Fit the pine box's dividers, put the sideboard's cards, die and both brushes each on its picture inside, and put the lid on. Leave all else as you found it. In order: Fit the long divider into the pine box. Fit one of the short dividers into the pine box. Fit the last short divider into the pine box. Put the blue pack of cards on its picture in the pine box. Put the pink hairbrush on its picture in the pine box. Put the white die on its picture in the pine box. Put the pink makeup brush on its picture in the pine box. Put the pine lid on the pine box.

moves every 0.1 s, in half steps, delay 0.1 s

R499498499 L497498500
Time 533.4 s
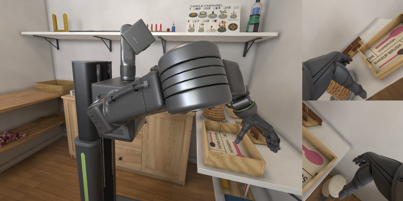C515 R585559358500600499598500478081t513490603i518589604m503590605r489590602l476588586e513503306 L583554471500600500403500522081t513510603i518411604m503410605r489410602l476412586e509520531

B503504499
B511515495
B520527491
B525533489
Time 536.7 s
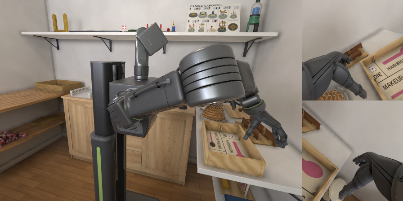C515 R596559365500600499597500475081t513490603i518589604m503590605r489590602l476588586e523503315 L613562462491596475404498527081t513510603i518411604m503410605r489410602l476412586e546543533

Re501496501 L528474408521516490500e577446436
L525470423524514488500e564438440
Re500508500 L522468439526510486500e553434446
L519468456524506488500e537434452
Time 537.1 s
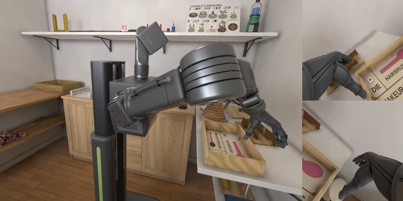C515 R596559365500600499597500475081t513490603i518589604m503590605r489590602l476588586e523502315 L617559449492598483406498535081t513510603i518411604m503410605r489410602l476412586e559536524

L515472469523504489500e527442459
L512476480517502492500e517458472
L506484489510502493500e510472482
hold
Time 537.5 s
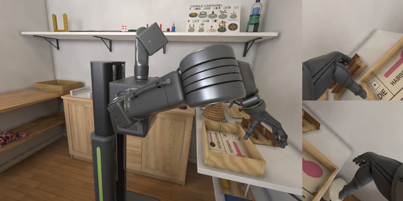C515 R596559365500600499597500475081t513490603i518589604m503590605r489590602l476588586e523503315 L621555442498600497408499539081t513510603i518411604m503410605r489410602l476412586e564526517

hold
L499498499501500499500
hold
hold
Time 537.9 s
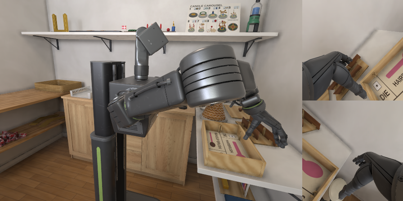C515 R596559365500600499597500475081t513490603i518589604m503590605r489590602l476588586e523503315 L622554442500600500408500539081t513510603i518411604m503410605r489410602l476412586e564525516

hold
hold
L497496500
L496496499
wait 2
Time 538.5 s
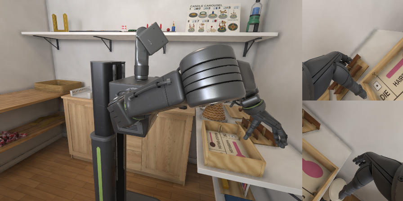C515 R596559365500600499597500475081t513490603i518589604m503590605r489590602l476588586e523503315 L622554441500600500408500539081t513510603i518411604m503410605r489410602l476412586e564524516

hold
L508504506t500499500i500501500m500501500r500501500l500501500e500494497
L524510510t500494501i500506501m500507500r500507500l500505503e500492497
L551520521t500488501i500511501m500512500r500512500l500508504e504496493
L573530529t500485501i500514501m500512500r500512500
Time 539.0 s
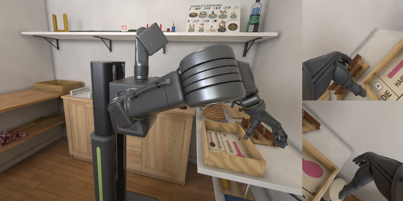C515 R596559365500600499597500475081t513490603i518589604m503590605r489590602l476588586e523503315 L623554442500600500408500539079t513507604i518415605m503415605r490415602l476415587e564524516

L598540541t500487500i500512500m500512500r500512500l501508503
L615548547t500489500i500511500m500512500r500512500l501508502
L625554551t500488500i500511500m500512500r500512500l500512502
L629554553t500488500i500512500m500512500r500512500l500514501
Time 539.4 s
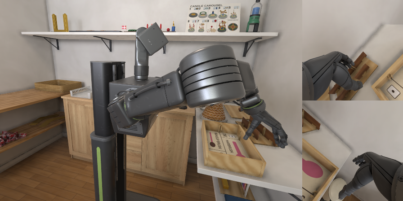C515 R596559365500600499597500475081t513490603i518589604m503590605r489590602l476588586e523503315 L636559447499600500408499539050t513492605i518430606m503429605r490429602l477424591e566525513

L631556554499498499500t500495500i500502500m500501500r500505500l500508500
L629556553t501481496i500509498m500505499r500505500l500506500
L615556547t500499500i500503500m500504500l500501500
L596556538t500492498i500507499m500504499l500502500
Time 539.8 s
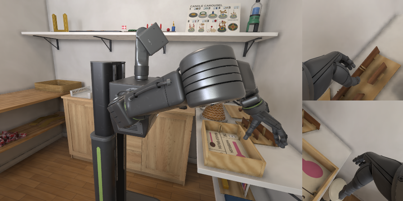C515 R596559365500600499597500475081t513490603i518589604m503590605r489590602l476588586e523503315 L659569456499600499408499539023t513475603i518441605m503438605r490439602l477438592e573530504

L563554528t502480492i500513496m500508498
L535548516t500504501i500498500m500501500
L513534507m500499501
L503518503
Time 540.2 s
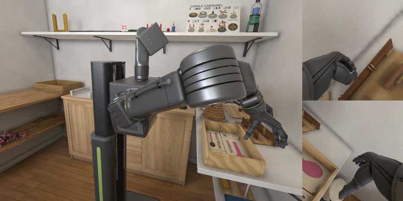C515 R596559365500600499597500475081t513490603i518589604m503590605r489590602l476588586e523503315 L670577460499600499408499539011t514469602i518447604m503444604r490441602l477439592e578535493

hold
hold
hold
L497512497
L497524497501502499500
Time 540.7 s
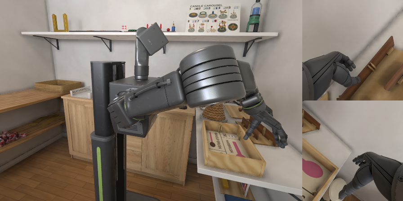C515 R596559365500600499597500475081t513490603i518589604m503590605r489590602l476588586e523503315 L670579460500600499408500539026t513480605i518441605m503442605r490441602l477439592e578537492

L497536497
L499542499
L499540499
L496536499
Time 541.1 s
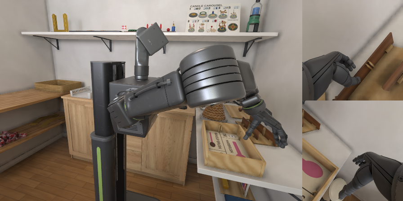C515 R596559365500600499597500475081t513490603i518589604m503590605r489590602l476588586e523503315 L670584460500600500408500539026t513480605i518441605m503442605r490441602l477439592e578539492

L496524499
hold
hold
Lt500496500i500502500m500503500r500503500l500503500
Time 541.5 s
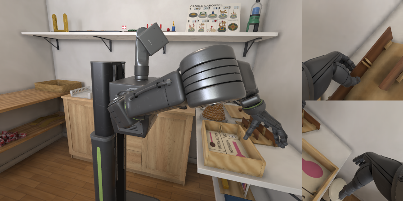C515 R596559365500600499597500475081t513490603i518589604m503590605r489590602l476588586e523503315 L670588460500600500408500539026t513480605i518441605m503442605r490441602l477439592e578541492

Lt500494500i500504500m500505500r500505500l500505500
Lt500494500m500505500r500505500l500505500
Lt500495500i500504500m500505500r500505500l500505500
Lt500495500i500504500m500505500r500505500l500505500
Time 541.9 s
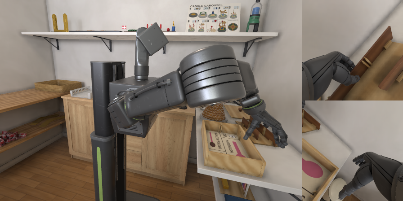C515 R596559365500600499597500475081t513490603i518589604m503590605r489590602l476588586e523503315 L670589460500600500408500539017t513475605i518444605m503446605r490445602l477443592e578541492

Lt500495500i500504500m500505500r500505500l500506500
Lt500495500i500504500m500505500r500505500l500506500
Lt500495500i500504500m500505500r500505500l500506500
Lt500495500i500504500m500505500r500506500l500506500
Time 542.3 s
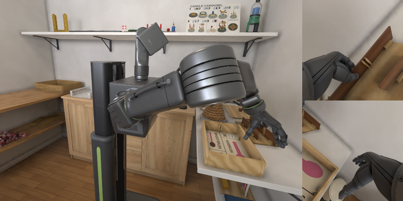C515 R596559365500600499597500475081t513490603i518589604m503590605r489590602l476588586e523503315 L670589460500600500408500539007t513470605i518448605m503451605r490451602l477449592e578541492

Lt500498500i500505500m500505500r500505500
Lt500497499i500501500m500501499r500504500l500503500
L497500500t500492497i500502499m500501499
Lt501486495i500504498m500502498
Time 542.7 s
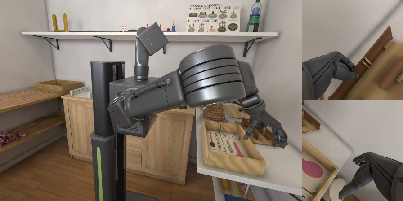C515 R596559365500600499597500475081t513490603i518589604m503590605r489590602l476588586e523503315 L670588460500600500408500539002t513468605i518452606m503455606r490457603l476456592e578541492

Lt501486495i500505498m500504498r500502499
hold
hold
L496484499
L496464499i499505498
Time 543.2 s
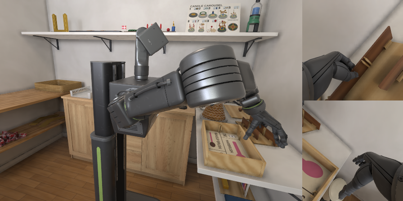C515 R596559365500600499597500475081t513490603i518589604m503590605r489590602l476588586e523503315 L671589460500600500408500539000t513466605i518452605m503455605r489458603l476457592e578541492

L497432500
L496408499e502454493
L486394494
L472398485
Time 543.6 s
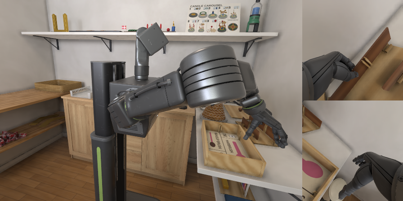C515 R596559365500600499597500475081t513490603i518589604m503590605r489590602l476588586e523503315 L671581460500600500408500540000t514466605i517451605m503455605r489458602l476457592e578538492

L440422467500502500500t498489495i500507497
L407450448
L379474430500504500500
L364488423
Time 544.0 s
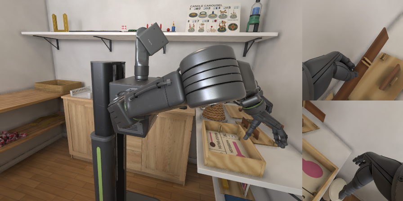C515 R596559365500600499597500475081t513490603i518589604m503590605r489590602l476588586e523503315 L664568456501600500408500540000t514466604i517451605m503455605r489458602l476457592e575531498

L358492417499504501500e468484553
L357496416499506501500
L355496417
L355496417
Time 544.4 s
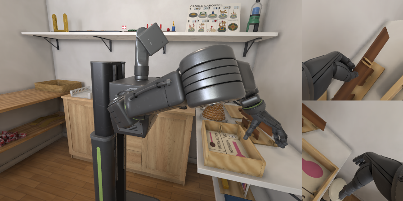C515 R596559365500600499597500475081t513490603i518589604m503590605r489590602l476588586e523503315 L644566444501600500409501541000t514466604i517451605m503455605r489458602l476457592e570529509

L355496417500504503500t497489496i500506498r501502499
L357496416500504503500
L357496416500506503500e509482483
L358496417e510460473
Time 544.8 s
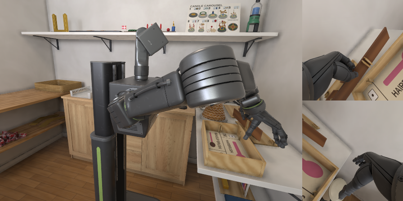C515 R596559365500600499597500475081t513490603i518589604m503590605r489590602l476588586e523503315 L622566432501600500410501543000t514466604i518451605m503455605r490458602l476457592e568527511

L365498422499506501500e510446462
L379500430e509434455
L412510449e506444460
L444518468e505462470
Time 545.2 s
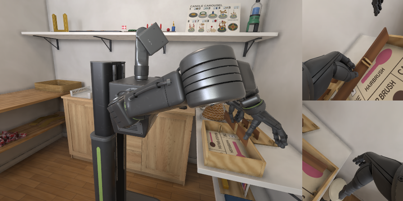C515 R596559365500600499597500475081t513490603i518589604m503590605r489590602l476588586e523503315 L601566420501600500411501546000t514466604i518451605m503455605r490458602l476457592e570520506

L472518485e503480483
hold
L493504498t496489496m501504498
hold
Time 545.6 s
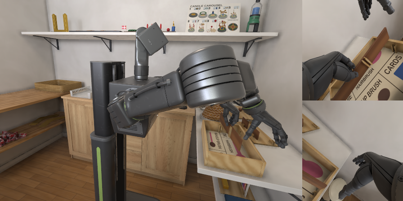C515 R596559365500600499597500475081t513490603i518589604m503590605r489590602l476588586e523503315 L594568416500600500411501546000t514466604i518451605m503455605r490458602l476457592e570515503

hold
hold
L499502501504504499500
L499506501506508497500
L499508501509512494500
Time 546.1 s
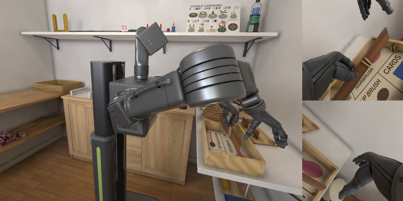C515 R596559365500600499597500475081t513490603i518589604m503590605r489590602l476588586e523503315 L594568416500600499411500546000t514466604i518451605m504455605r490458602l476457592e570515502

L497510503507512493500
L497516503506510494500
L499520501
L497518497
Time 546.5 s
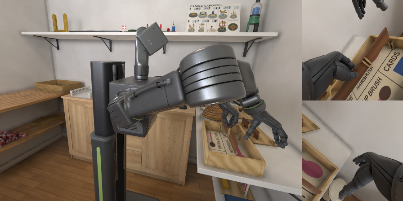C515 R596559365500600499597500475081t513490603i518589604m503590605r489590602l476588586e523503315 L594570416503600503414501552000t514466604i518451605m504455605r490458602l476457592e570516502

L496512493
L497508494497500500500
L497508497494500503500
L499508501493500501500
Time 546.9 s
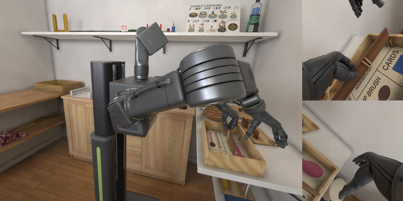C515 R596559365500600499597500475081t513490603i518589604m503590605r489590602l476588586e523503315 L594573415504600504415501553000t514466604i518451605m504455605r490458602l476457592e571517501

L499506504
L499504504496500501500
hold
hold
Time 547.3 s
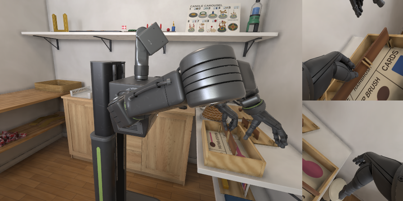C515 R596559365500600499597500475081t513490603i518589604m503590605r489590602l476588586e523503315 L594574416503600501415502553000t514466604i518451605m504455605r490458602l476457592e571518503

hold
L497506500
L499514501499498499500
L499520501
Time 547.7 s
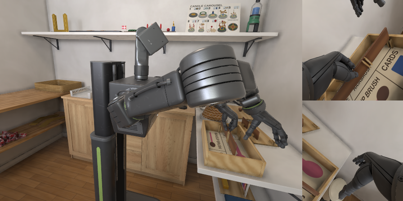C515 R596559365500600499597500475081t513490603i518589604m503590605r489590602l476588586e523503315 L594575416502600500415502553000t514466604i518451605m504455605r490458602l476457592e571519503

L499522501
L497518500500500500500
L497510500
hold
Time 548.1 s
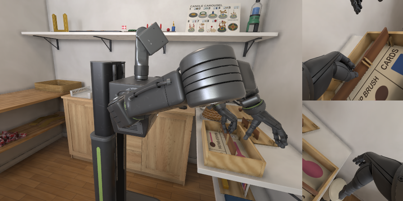C515 R596559365500600499597500475081t513490603i518589604m503590605r489590602l476588586e523503315 L594578416502600500415502552000t514466604i518451605m504455605r490458602l476457592e571521503

hold
hold
L497512500
L497524500
L497540500
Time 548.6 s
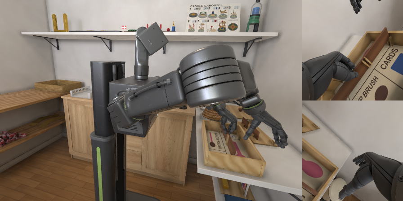C515 R596559365500600499597500475081t513490603i518589604m503590605r489590602l476588586e523503315 L594578416502600500415502552000t514466604i518451605m504455605r490458602l476457592e572521503

L499546501
L499544501e507520493
L496538501t496492497i500505499m500503499e506514494
L496524501t499497499i500502499m500501499r500501500
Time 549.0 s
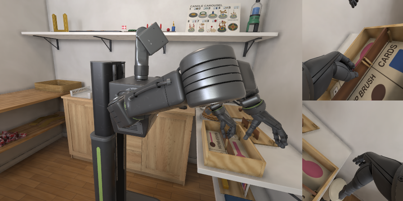C515 R596559365500600499597500475081t513490603i518589604m503590605r489590602l476588586e523503315 L594585416502600500415502552000t514466604i518451605m504455605r490458602l476457592e573525503

Lt500501500i500499500m500499500r500499500l500499500
Lt500501500r500498500l500498500
Lt500502500i500498500m500498500r500498500l500497500
Lt500502500i500498500m500497500r500497500l500497500
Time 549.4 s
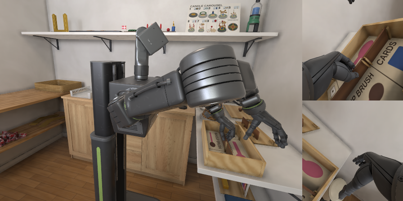C515 R596559365500600499597500475081t513490603i518589604m503590605r489590602l476588586e523503315 L594588416502600500415502552003t514468605i518450605m504454605r490457602l476456592e573525502

Lt500507500i500494500m500493500r500493500l500493500
Lt499507500i500494500m500493500r500493499l500490500
Lt499506500i500496500r500492500
Li499500500r500494500l501495500
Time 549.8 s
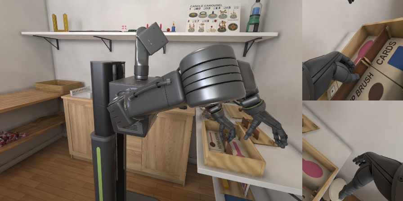C515 R596559365500600499597500475081t513490603i518589604m503590605r489590602l476588586e523503315 L594588416502600500415502552014t514473605i518445605m504448605r490451602l476449592e573525502

Li500502500
Lr500498500
hold
hold
L500482500
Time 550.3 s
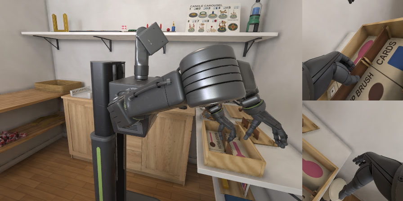C515 R596559365500600499597500475081t513490603i518589604m503590605r489590602l476588586e523503315 L594588416502600500415502552018t513476605i518445605m503445605r490445602l477444592e573525502

L500462500
L503432503
L513414507t500503500i500497500m500497500r500497500l500497500
L546422525500496500500t500504500i500496500m500496500r500496500l500496500
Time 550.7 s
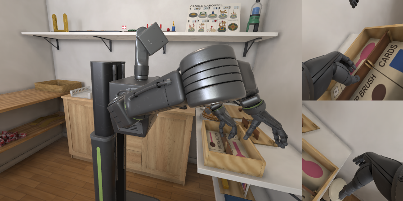C515 R596559365500600499597500475081t513490603i518589604m503590605r489590602l476588586e523503315 L594582416502600500415502552018t513476605i518445605m503445605r490445602l477444592e572523503

L581444544500494500500
L615470561500490500500e481498529
L638486573500490500500e485506525
L647494577500488500500e493510515
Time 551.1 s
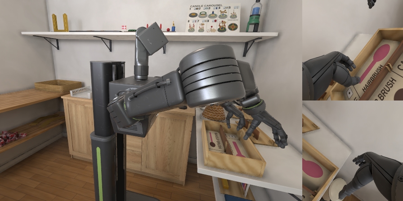C515 R596559365500600499597500475081t513490603i518589604m503590605r489590602l476588586e523503315 L607574422502600500413502549026t513480605i518442605m503442605r490441602l477440592e569520507

L652498581500488500500e501516504
L652500581500488500500e510514490
L652502581500488500500
L642506574500490500500
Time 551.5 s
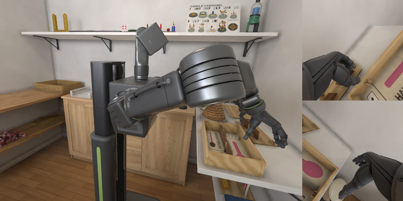C515 R596559365500600499597500475081t513490603i518589604m503590605r489590602l476588586e523503315 L630574434500600500410500544026t513480605i518442605m503442605r490441602l477440592e569522509

L625512565500490500500
L588524548
L552532528
L521528513
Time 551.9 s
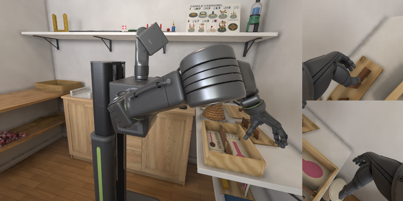C515 R597559365500600499597500475081t513490603i518589604m503590605r489590602l476588586e523503315 L649576444499600500408500540026t513480605i518442605m503441605r490441602l477440592e572525504

hold
hold
hold
hold
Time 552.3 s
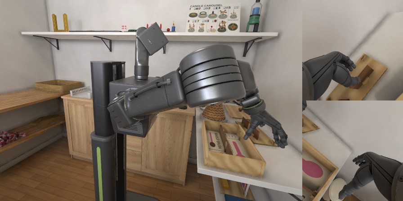C515 R596559365500600499597500475081t513490603i518589604m503590605r489590602l476588586e523503315 L651579445500600500408500539026t513480605i518442605m503441605r490441602l477440592e573527503

hold
L497512500
L496524499
L496538499
L497542497
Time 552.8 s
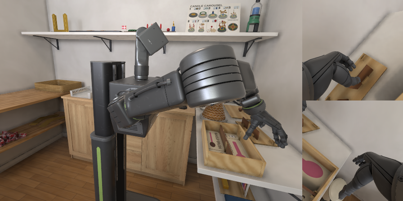C515 R596559365500600499597500475081t513490603i518589604m503590605r489590602l476588586e523503315 L651580445500600500408500539026t513480605i518442605m503441605r490441602l477440592e573528503

L499542499
L497536500e504508493
L497524500e504504493
hold
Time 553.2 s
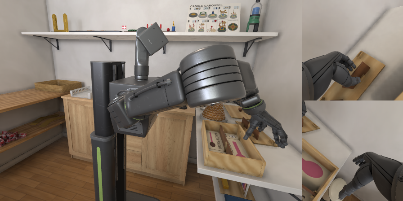C515 R596559365500600499597500475081t513490603i518589604m503590605r489590602l476588586e523503315 L651586444500600500408500539026t513480605i518442605m503441605r490441602l477440592e573530503

hold
Lt500495500i500502500m500503500r500503500l500502500
Lt500493500i500504500m500505500r500505500l500504500
Li500504500m500505500r500505500l500504500
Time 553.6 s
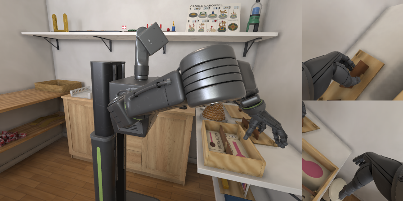C515 R596559365500600499597500475081t513490603i518589604m503590605r489590602l476588586e523503315 L651589444500600500408500539024t513479605i518442605m503442605r490442602l477440592e573530503

Lt500494500i500504500m500505500r500505500l500505500
Lt500495500i500504500m500505500r500505500l500505500
Lt500495500i500504500m500505500r500505500l500506500
Lt500495500i500504500m500506500r500505500l500506500
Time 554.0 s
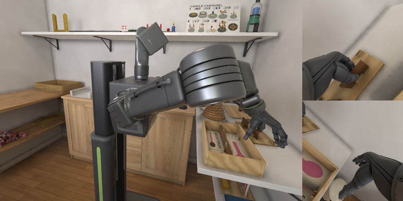C515 R596559365500600499597500475081t513490603i518589604m503590605r489590602l476588586e523503315 L651589444500600500408500539011t513471605i518447605m503449606r490448602l477446592e573530503

Lt500495500i500504500m500506500r500505500l500506500
Lt500495500i500505500m500506500r500505500l500506500
Lt500499499i500505500m500501499r500505500
L497500500t500494497i500501499m500502498r500504500l500503499
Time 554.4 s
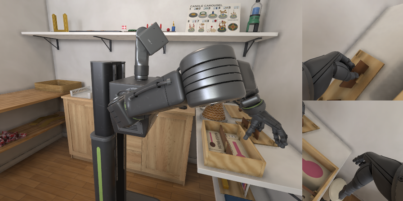C515 R596559365500600499597500475081t513490603i518589604m503590605r489590602l476588586e523503315 L651588444500600500408500539002t513468606i518451606m503454606r490454602l477454592e573530503

Lt501488495i499503498m500502498
Lt501484495i499504498m500503499
Lt501486496i499506498r500502499
Lt500488496m500504499r500503499
